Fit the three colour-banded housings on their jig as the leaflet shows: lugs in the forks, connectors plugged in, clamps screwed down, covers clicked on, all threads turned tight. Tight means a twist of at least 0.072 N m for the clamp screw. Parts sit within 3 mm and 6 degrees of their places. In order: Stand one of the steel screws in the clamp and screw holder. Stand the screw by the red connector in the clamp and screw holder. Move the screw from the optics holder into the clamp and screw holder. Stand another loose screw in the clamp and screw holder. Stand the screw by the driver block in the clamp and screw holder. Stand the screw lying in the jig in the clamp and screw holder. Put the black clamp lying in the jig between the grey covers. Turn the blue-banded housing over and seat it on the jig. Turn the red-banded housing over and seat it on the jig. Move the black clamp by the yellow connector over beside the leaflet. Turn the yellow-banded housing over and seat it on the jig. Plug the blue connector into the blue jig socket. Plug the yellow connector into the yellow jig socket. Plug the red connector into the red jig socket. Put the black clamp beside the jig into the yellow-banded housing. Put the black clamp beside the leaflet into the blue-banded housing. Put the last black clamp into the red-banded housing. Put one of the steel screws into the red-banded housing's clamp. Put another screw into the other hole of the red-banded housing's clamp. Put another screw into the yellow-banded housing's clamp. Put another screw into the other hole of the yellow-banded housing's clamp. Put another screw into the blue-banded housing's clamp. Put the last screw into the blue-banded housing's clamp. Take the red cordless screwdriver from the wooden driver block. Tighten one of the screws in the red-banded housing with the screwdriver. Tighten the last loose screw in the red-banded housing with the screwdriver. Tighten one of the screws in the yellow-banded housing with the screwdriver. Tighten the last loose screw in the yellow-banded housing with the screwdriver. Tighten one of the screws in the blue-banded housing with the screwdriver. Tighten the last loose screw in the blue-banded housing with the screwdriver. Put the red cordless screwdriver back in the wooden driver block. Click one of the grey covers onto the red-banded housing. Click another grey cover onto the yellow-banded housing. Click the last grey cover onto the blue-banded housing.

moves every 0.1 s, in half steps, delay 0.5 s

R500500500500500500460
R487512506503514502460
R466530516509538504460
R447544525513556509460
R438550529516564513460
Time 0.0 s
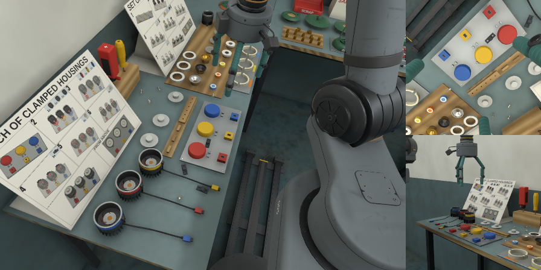C551 R535617394500600501472501404128e555506353

R437552530516568515460
R437554530518568517460
R445544526515558517460
R457532517510540514460
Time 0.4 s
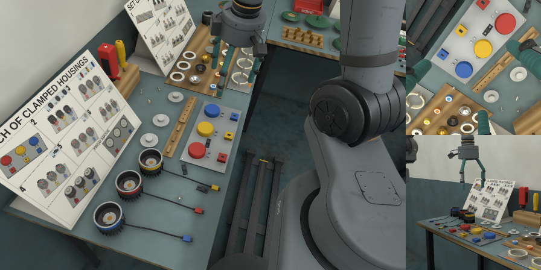C551 R529623398497600507449504414104e550508356

R471522515507530512460
R475520512507528512461
R474520514508526510500
R469522511506526509500
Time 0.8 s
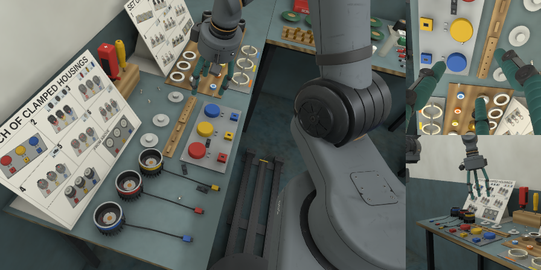C551 R516634404492598520415504448067e538513361

R469520511505526511500
R474518514505528511500
R478518515504528512500
R472522513506528513500
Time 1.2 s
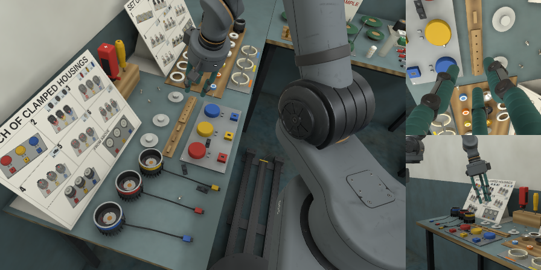C551 R510639407489596527405498468031e529516363

R457532522507540519500
R442544526508556527500
R437552530510562533500
R437554530509562537500
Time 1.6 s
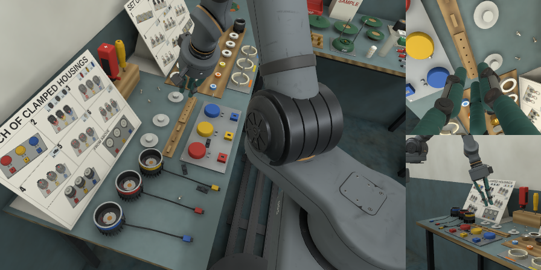C551 R504644409486594531401490488019e521522362

R437552530508562539500
R436552532506560542500
R434552531505558544500
R435552529505556544500
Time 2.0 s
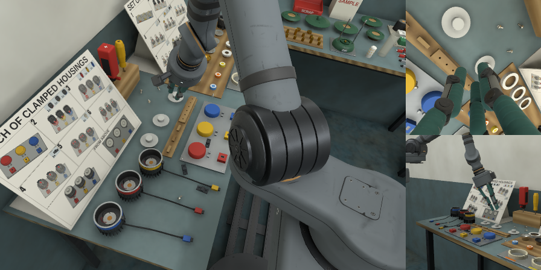C551 R494652414483590540405474518019e515529361

R441544524504546541500
R455534518504536534500
R473520511503522521500
hold
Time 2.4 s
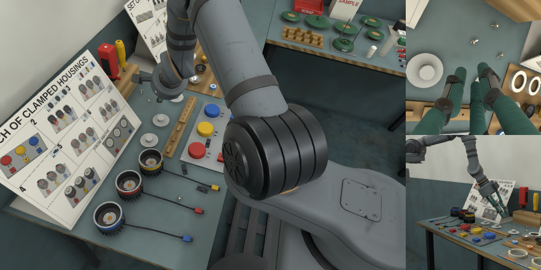C551 R481663421478582553434448554019e505545363

R497500501
hold
hold
hold
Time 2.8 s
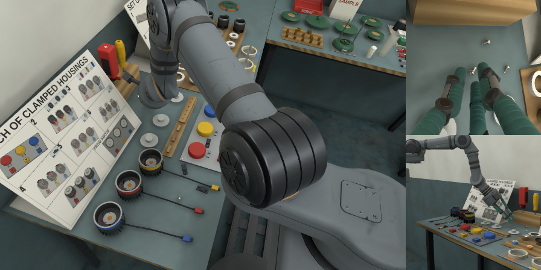C551 R469672426475574562472433569019e497562361

R503506514
R504512527500502500500
R504514527
R503516517500502500500
R502516508
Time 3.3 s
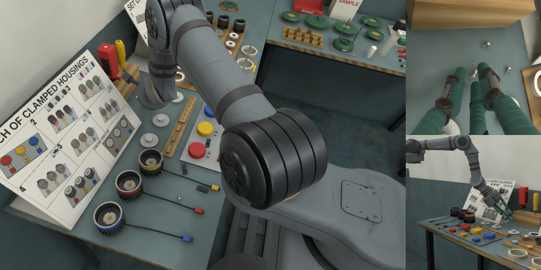C551 R469672426475574563473433569019e496562361

R501514503
R500512500
R500508500
hold
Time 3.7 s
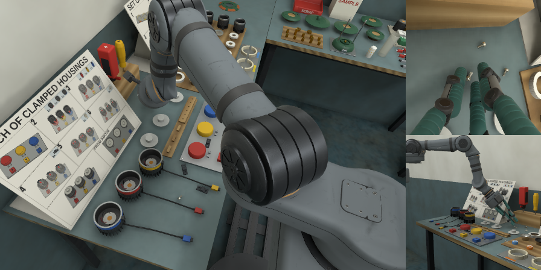C551 R470675430476574563473433569019e498566364

R501504498500500500488
hold
R500506500
R498506499
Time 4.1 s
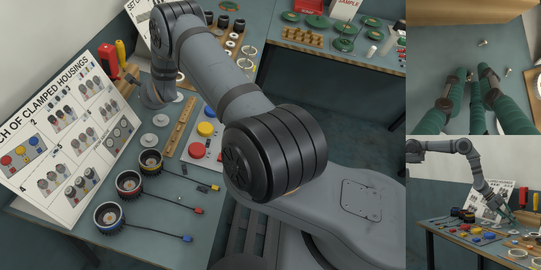C551 R470678431476574563474433569019e498569364

hold
hold
hold
R498504499499500502504
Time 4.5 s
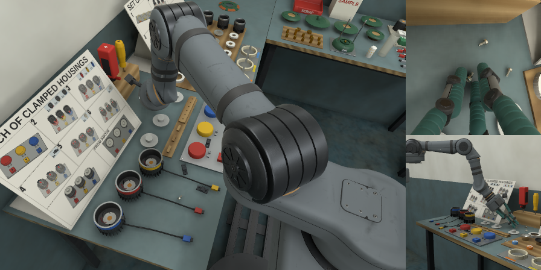C551 R470678431476574563474432569013e498569364

hold
R498504499498500499500
hold
hold
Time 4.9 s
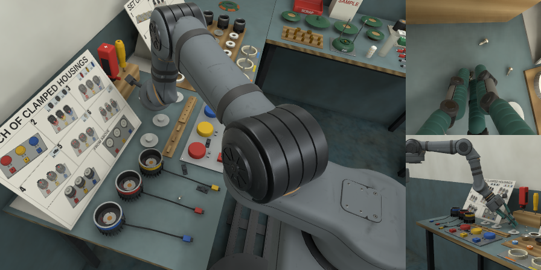C551 R470678431476574563474432569011e498570364

hold
hold
hold
hold
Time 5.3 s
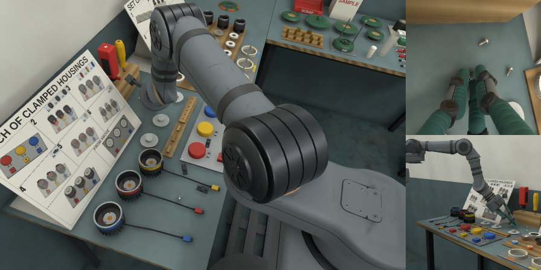C551 R470678431476574563474433569010e497569364

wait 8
R498484499
R498466499501496498500
R499460502503480488500
R500466500507462476500
R507474497510448466500
R513482492511438462500
R522492488514436461500
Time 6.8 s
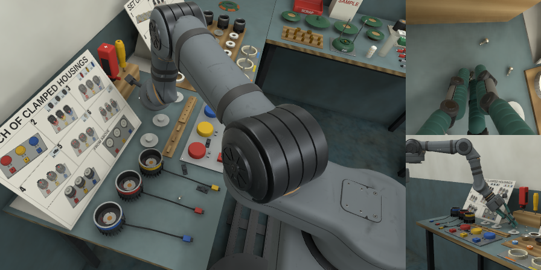C551 R470677431476574563474433569010e498568364

R528498487515434462500
R530502484514434464500
R530500484516434465500
R530500484518434466500
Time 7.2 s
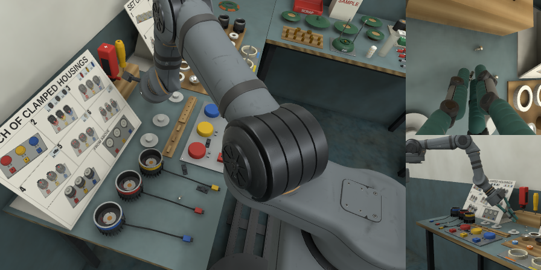C551 R471669430472575560441438551010e501559366

R530502484518434466500
R528502483518434469500
R529500485520434470500
R530500484521432471500
